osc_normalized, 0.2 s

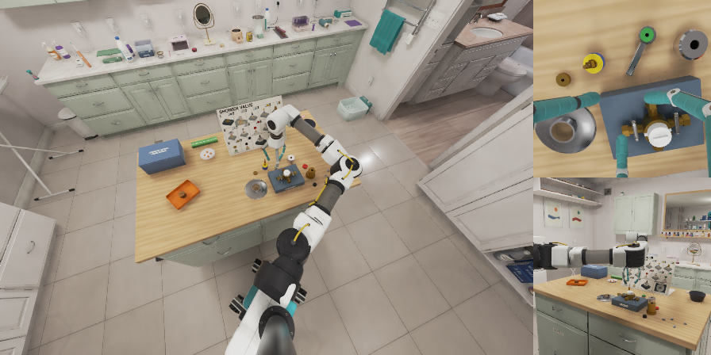R 337 -624 1012, -1 0 -100, -98 -17 1, 62, tips 0 -37 199, 32 19 199, -32 19 199. Base. Head -59 58. Camera 55 -71 1838, 27 -45 -85, -85 -52 0

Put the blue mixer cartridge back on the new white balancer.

[0.181, -0.014, -0.029, 0.001, -0.008, 0.209, 0.29, 0.000, 0.000, 0.000, 0.000, 0.000, 0.000, 0.000, 0.000, 0.000, 0.000, 0.000, 0.000, 0.000, 0.000]
